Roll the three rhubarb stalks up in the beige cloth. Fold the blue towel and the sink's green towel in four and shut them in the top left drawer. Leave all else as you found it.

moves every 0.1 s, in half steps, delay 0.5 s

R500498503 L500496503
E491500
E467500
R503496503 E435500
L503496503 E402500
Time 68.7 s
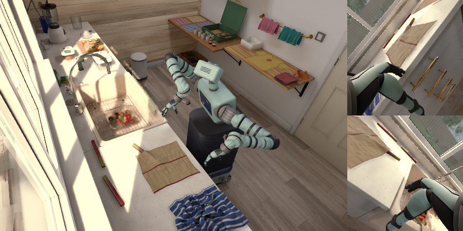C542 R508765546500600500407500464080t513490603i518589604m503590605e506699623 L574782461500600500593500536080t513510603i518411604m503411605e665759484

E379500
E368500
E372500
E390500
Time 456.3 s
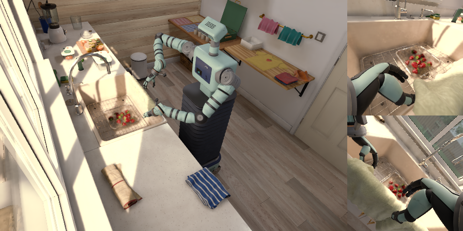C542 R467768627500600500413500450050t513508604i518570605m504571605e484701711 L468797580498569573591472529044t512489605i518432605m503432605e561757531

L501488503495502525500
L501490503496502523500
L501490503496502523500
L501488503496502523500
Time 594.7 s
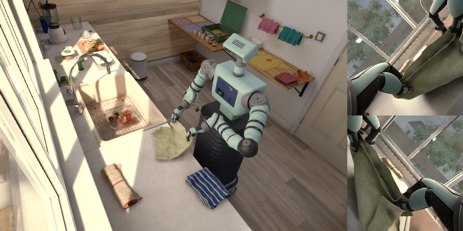C542 R515759521471593477428463441000t513532605i519541605m507541606e545772604 L537759483465593488587537531000t512467605i517458605m505460605e603711429

hold
R501498503 L501496503
R500498504 L500496504
hold
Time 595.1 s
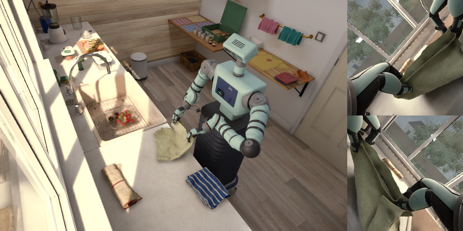C542 R516759520471593477428463441000t513532605i519541605m507541606e545772603 L537759482465593488587537531000t512467605i517458605m505460605e604711429

hold
hold
hold
hold
hold
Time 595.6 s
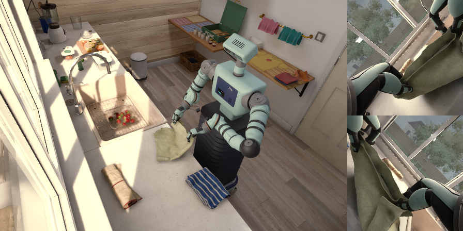C542 R516759520471593476429463441000t513532605i519541605m507541606e545772604 L537759483465593488587537531000t512467605i517458605m505460605e604711429

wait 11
R487474495503500495500 L487474495501500494500
R470450487509500489500e469482435 L470450487503500488500
R460438481513500487500e440462425 L460438481505500484500
R457430479513500487500e425448426 L456430481507500483500
R454428480509500489500e419438441 L454426480506500485500
R452430479506500494500e427436455 L454428480503500490500
R451432480e444440460 L451432480
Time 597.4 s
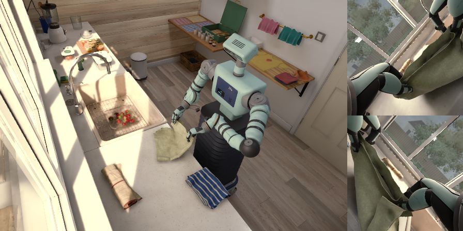C542 R514756519474594478427466440000t513532605i519541605m507541606e542770597 L535756482468594488589534531000t512467606i517458605m505460605e603705429

R449434479 L450434478
R447436476496500502500 L447436476499500502500
R445436475 L444438474498500503500
R441440474497500505500 L439442473499500506500
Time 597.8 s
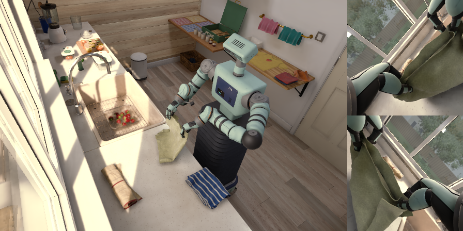C542 R503742514483598486425478438000t513532605i519541605m507541606e526757583 L525741477479598493592522533000t512467606i517458605m505460605e601690430

R437448472496500507500 L437448472498500508500
R437462472494500506500e478458490 L438460471496500507500
R438474471493500508500e483466493 L439474469496500507500
R433486465493500508500 L434486463497500510500
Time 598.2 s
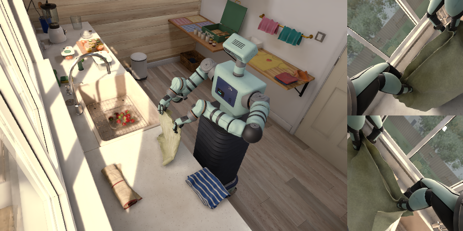C542 R492728508483598486425478438000t513532605i519541605m507541606e517745575 L513727471480598493592522533000t512467606i517458605m505460605e598684432

R424496460492500509500 L425496458496500511500
R419500457491500511500 L420500455496500511500
R420500458493500512500 L424502455496498511500
R436498467494500510500 L440500464496498511500e463514527
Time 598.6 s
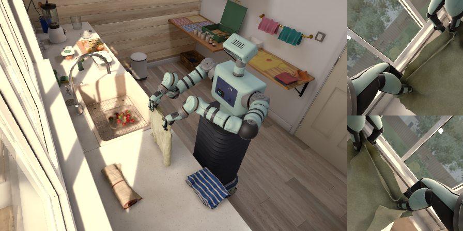C542 R477718502480597484426474438000t513532605i519541605m507541606e511735572 L498717464476597491591526532000t512467606i517458605m505460605e593683435

R458500477495500509500 L460500477497500510500
R483506493 L486506492
R503514502 L503514502
R512520507 L512520507
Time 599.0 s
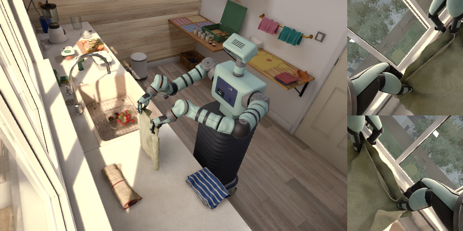C542 R460717492475595479427468440000t513532605i519541605m507541606e508726571 L481717455470595489589532532000t512467606i517458605m505460605e584688441

R515526509 L515524509499500502500
R517522510 L517522510
R521516512 L521516512501500498500
R526512515501500498500 L526514515
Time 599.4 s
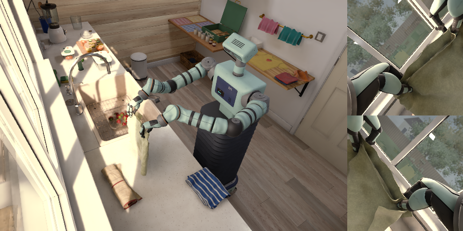C542 R452718487471593477429463440000t513532605i519541605m507541606e508724570 L473718450465593488588537531000t512467606i517458605m505460605e582690442

R530512520502500497500 L531512518499500497500
R533512519 L534510520500500496500
R534512520501500498500 L536510521
R536512521502500497500 L534514520501500498500
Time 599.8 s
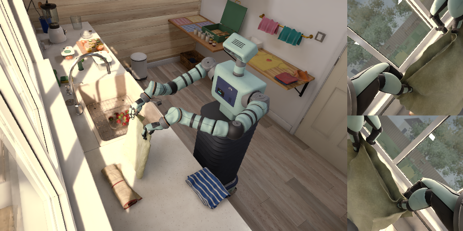C542 R455723489471593477429463441000t513532605i519541605m507541606e509730573 L476723452465593487587538531000t512467606i517458605m505460605e584692440

R536516521 L534516520501500498500
R534520520 L536520521e516504489
R537524520500500500500 L537524520500500500500
R539530521499500502500 L538528522499500502500
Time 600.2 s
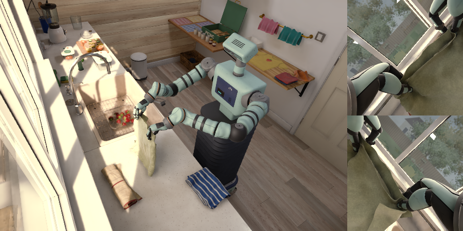C542 R462727493472593477428464440000t513532605i519541605m507541606e511736576 L483726456467594488588535531000t512467606i517458605m505460605e587693437

R540532523498500503500e517536531 L540532523499500502500
R540536526498500503500e519536535 L541538524499500502500
R541540524498500503500e525538533 L541540524498500503500
R540540523496500502500 L541540524499500506500
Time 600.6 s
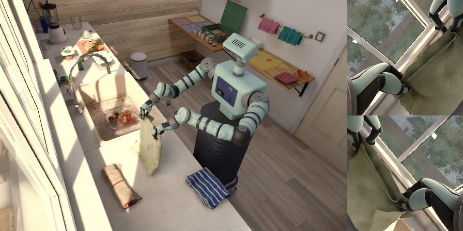C542 R469732497473594478428465440000t513532605i519541605m507541606e514743579 L491731460467594488588535532000t512467606i517458605m505460605e591695435

R540540523496500502500 L540540523499500506500
R538538522497500505500 L538538522497500505500
R536538521497500505500 L536538521497500505500
R534536520495500504500 L534536520499500506500e513532498
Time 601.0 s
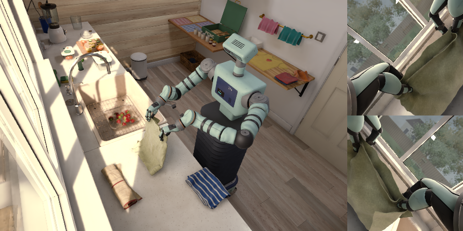C542 R478740502471593476429462441000t513532605i519541605m507541606e519752587 L499740465465593487587537531000t512467606i517458605m505460605e595701432

R533534519494500506500 L534534520498500508500e512530500
R533534519493500508500 L533534519497500510500
R532534521493500508500 L533534519497500510500
R531534518493500508500 L532534517497500510500
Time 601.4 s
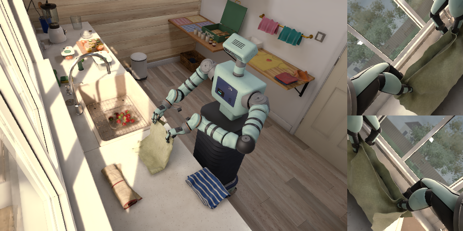C542 R486749507468591474430458442000t513532605i519541605m507541606e526760595 L507749469461591486586542531000t512467606i517458605m505460605e599709431

R529532517492500509500 L531534518496500511500
R529532517491500511500e526510543 L529532517495500513500
R528532516491500511500 L528530516495500513500
R525530517492500509500 L528530516496500511500
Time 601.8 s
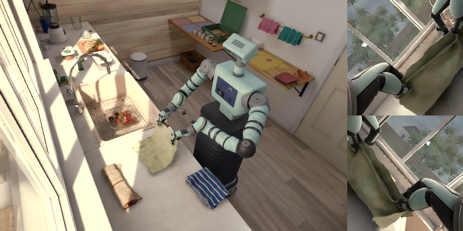C542 R493757511463588469432452444000t513532605i519541605m507541606e533766604 L514757473455588484583548530000t512467606i517458605m505460605e602717431

R524528514492500509500 L526528515496500511500e512530507
R524526514492500509500 L522526513496500511500
R522526513492500509500 L521526512496500511500
R521528512492500509500 L521526512495500513500
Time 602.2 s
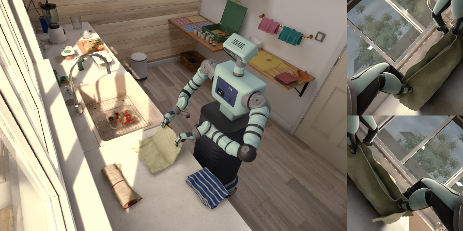C542 R499765514457583464436444447000t513532605i519541605m507541606e540768613 L521764477447583481578556528000t512467606i517458605m505460605e606727433

R521526512491500511500 L521526512495500513500
R519524511492500509500 L521526512497500512500
R516522512492500509500 L520522509496500511500
R515520509493500508500 L515518506497500510500
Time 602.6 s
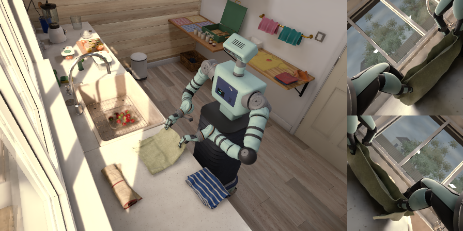C542 R504772517451577459441436451000t513532605i519541605m507541606e547771620 L526771480440577478573563526000t512467606i517458605m505460605e609734435

R512516507496500507500 L512516507498500508500
R507508504 Le498506503
R503500502e495498504 L503500502
hold
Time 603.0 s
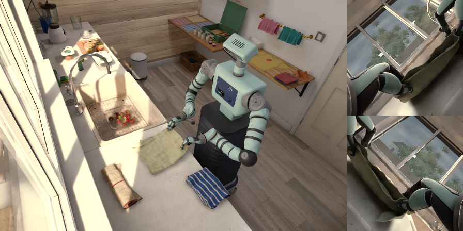C542 R508777519445570455446429455000t513532605i519541605m507541606e554772624 L530777482433570476566571524000t512467606i517458605m505460605e613741438

hold
hold
hold
hold
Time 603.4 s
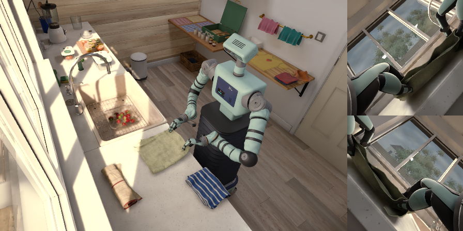C542 R510781520443567453449426457000t513532605i519541605m507541606e556772625 L532780483430567475563574523000t512467606i517458605m505460605e613743439

hold
hold
hold
hold
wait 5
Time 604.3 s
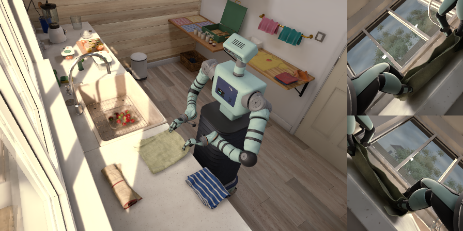C542 R510781521443567453448426457000t513532605i519541605m507541606e556772625 L532780483430567475563574523000t512467606i517458605m505460605e613743439

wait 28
R500496500 L499496502
R498494499 L497494501
R498494499 L498494499
R498494499 L498494499t503476489
R498494499t501517493i498492496m497496496 L498494499t502483493i500509496m499501498
R498494499t500510497i499497499m497499498 L497494501t501490496i500504498m499499499
R498494499t500498499i499510501m498507499 L497494501t500503499i500493501m499491501
R498494499t501501500i500503500m499504500 L498494499t500499499i499497500m500496501
R498494499t501495499i500510499m499509499 L498494499t500505499i499492499m500490501
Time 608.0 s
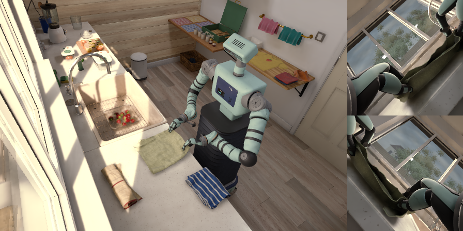C542 R509780520443567453448426457000t513532605i519541605m507541606e555772625 L531780483430567475563574523000t512467605i517458605m505460605e613743439

R499494497t500499500i500503499m499502500 L497494501t500502500i500497499m500497500
R499494497t500494499i500510499m500506500 L496494500t500508500i500492500m500493500
R498494499t500490500i500510499m500509500 Lt500511500i500489500m500490500
Rt500486500i500513500m500514500 L500496500t500514500i500487500m500487500
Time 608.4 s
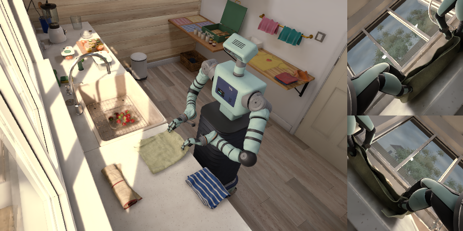C542 R509779520443567453448426457000t512532605i518545606m504545605e554772624 L530779483430567475563574523000t512467604i518454606m503454605e612742439

Rt500498500i500501500m500501500 L503496502t500502500i500499500m500499500
R514496508t500497500i500502500m500503500 L514496508t500503500i500498500m500498500
R526496515t500498500i500501500m500501500 L526496515t500502500i500499500m500499500
R531496518t500494500i500506500m500507500 L531496518t500506500i500494500m500494500
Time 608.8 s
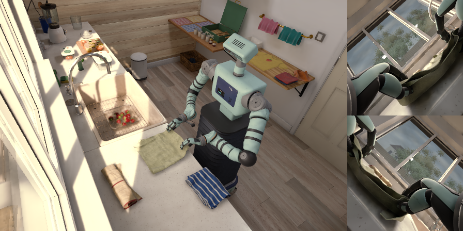C542 R508779519443567453448426457012t513527604i518553605m503552605e554772624 L529778482430567475563574523014t512474604i518447605m504447605e612742439

R531496518t500498500i500502500m500502500 L531496518t500502500i500498500m500498500e511508502
R529496517t500496500i500504500m500504500 L529496517t501503500i500497500m500497500
R528496516i500502500m500502500 L528496516i500498500m500498500
R530496516e515496518 L529496517
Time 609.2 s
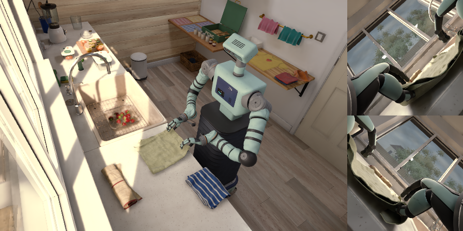C542 R511778520443567453448426457024t513521605i518558605m503558605e556772625 L531778484430567475563574523025t512480604i517442605m503442605e613743439

R527494518t500501500i500499500m501500500 L528494516t500498500i500502500m500502500
R507488523506496494500t501508499i500496500m500498500 L513488517502498492500t500494500i500503500
R485480529513492487500t500502500i500498500 L496480519507494483500t500498500i500501500m500502500
R473472533516490481500t500506499i500496499 L486472520509492477500t500494499i500503499m500502499e478514517
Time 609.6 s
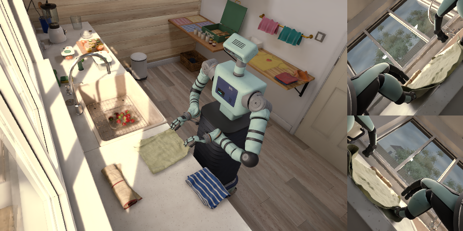C542 R517778524443567453448426457033t512517605i518563605m503563605e561772629 L538778487430567475563574523033t513484604i518438605m503438605e616745440

R470468536519490479500t500498500i500501500m500499500 L482468522510490476500t500502500i500500501m500501500e472518523
R469468537521488480500i500501500 L483468525511490474500i500500501m500500501e473526533
R470470538519488479500 L485470526511490474500i500499501m500499501e473532542
R471478537518488481500 L484476528512492477500
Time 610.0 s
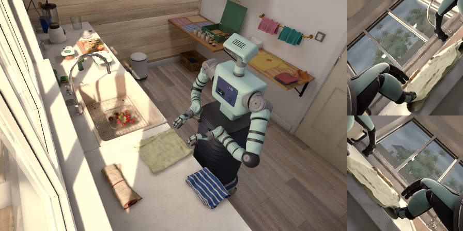C542 R519776529448572455446431452028t513520604i518560605m503562605e559769634 L541776491435572475567570526028t513480604i518439605m503439605e617748442

R470484536519486483500t500501500i500498500m500498500 L483482529512492477500i500502499m500501499
R462490529515486486500t500504500i500497500 L479488532509490480500t500499500
R455494522514486488500t500501500i500499500 L472494535510490483500
R440496516515484490500t500506499i500497499m500498499 L466496538511490486500e459522573
